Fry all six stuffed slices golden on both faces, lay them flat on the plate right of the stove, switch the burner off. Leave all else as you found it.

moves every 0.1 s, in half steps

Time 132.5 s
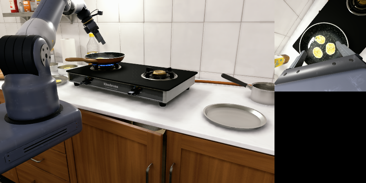C519 R449537574547587518536500407104e423482478

hold
hold
hold
hold
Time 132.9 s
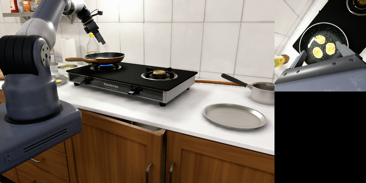C519 R449537574547587518536500407104e423482478

hold
hold
hold
hold
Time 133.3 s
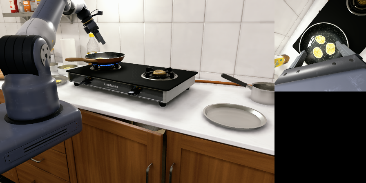C519 R449537574547587518536500407104e423482478

hold
hold
hold
hold
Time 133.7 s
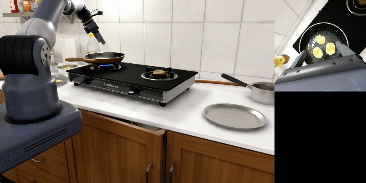C519 R449537574547587518536500407104e423482478

hold
hold
hold
hold
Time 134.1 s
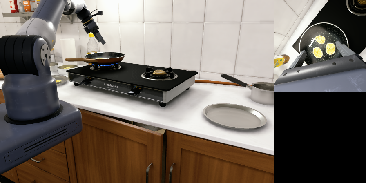C519 R449537574547587518536500407104e423482478

hold
hold
hold
hold
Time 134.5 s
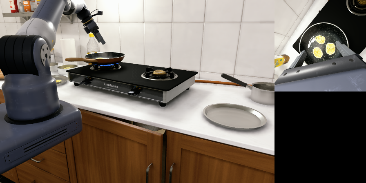C519 R449537574547587518536500407104e423482478

hold
hold
hold
hold
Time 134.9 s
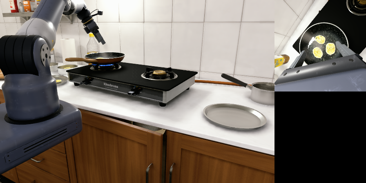C519 R449537574547587518536500407104e423482478

hold
hold
hold
hold
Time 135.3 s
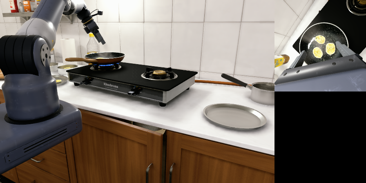C519 R449537574547587518536500407104e423482478

hold
hold
hold
hold
